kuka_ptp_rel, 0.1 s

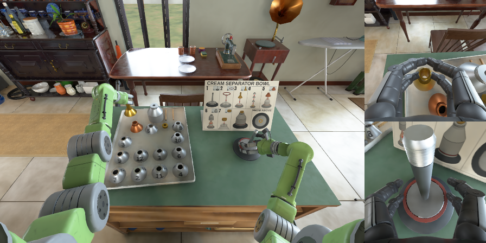R joints 37 -5 46 63 74 -98 57, 593 -359 54, 67 37 -65, 48 -87 0, 90, tips 18 -53 146, 18 53 147, -18 54 147, -18 -56 146. L joints 14 48 28 18 33 -61 83, 846 333 144, 71 -5 -70, -7 -100 0, 0, tips 18 8 143, 18 -3 141, -18 -17 146, -18 17 146. Torso joints 742. Base. Camera 114 1 711, 70 0 -72, 0 -100 0

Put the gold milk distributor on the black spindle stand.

R: GRIP(89.6)
L: GRIP(14.4)
L: SET_thumb({thumb_x 0.0, thumb_y 4.0, thumb_z 1.1})
L: SET_index({index_x 0.0, index_y -5.7, index_z 1.8})
L: SET_middle({middle_x 0.0, middle_y -5.6, middle_z 2.0})
L: SET_ring({ring_x 0.0, ring_y 6.0, ring_z 2.0})
